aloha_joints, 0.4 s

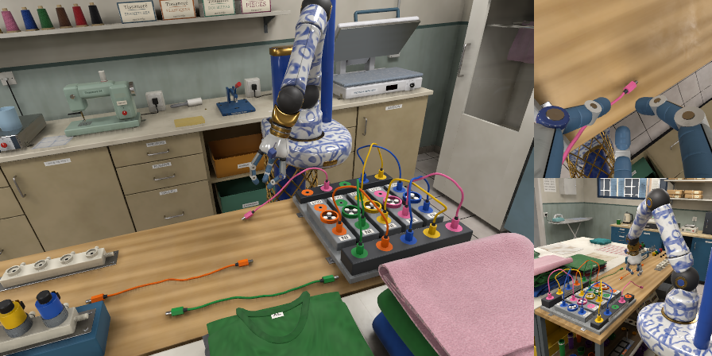R joints 2 23 -30 117 -13 31 126, 421 -275 140, 4 -37 -93, -81 -55 19, 32, tips 0 -24 147, 21 12 146, -21 12 146. Torso joints 585. Base. Camera 1238 -462 612, -85 20 -48, 27 96 -7
[0.034, 0.399, -0.523, 2.049, -0.233, 0.534, 2.205, 0.23, 0.000, -0.024, 0.147, 0.021, 0.012, 0.146, -0.021, 0.012, 0.146, 0.585, 0.000, 0.000, 0.000]

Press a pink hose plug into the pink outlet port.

[-0.062, 0.518, -0.633, 2.098, -0.306, 0.381, 2.356, 0.23, 0.000, -0.024, 0.146, 0.021, 0.012, 0.147, -0.021, 0.012, 0.147, 0.585, 0.000, 0.000, 0.000]
